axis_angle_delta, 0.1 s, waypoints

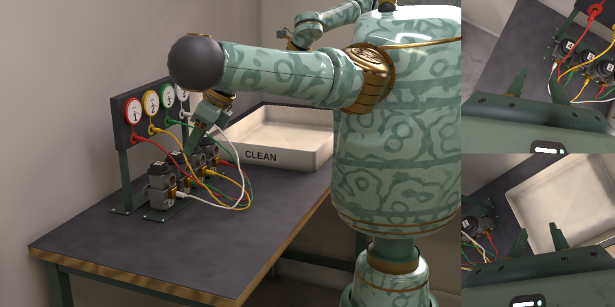R 412 -296 238, 46 -12 -88, -26 -97 0, 45. L 417 226 221, 49 11 -87, 23 -97 1, 46. Camera -203 1231 628, 43 -83 -34, -89 -45 -4

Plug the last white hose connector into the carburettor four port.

right position: 0.1 0.0 0.0; rotation: -0.21 -0.05 -0.98 0.2
left position: -0.6 1.3 1.3; rotation: 0.01 0.41 0.91 2.2
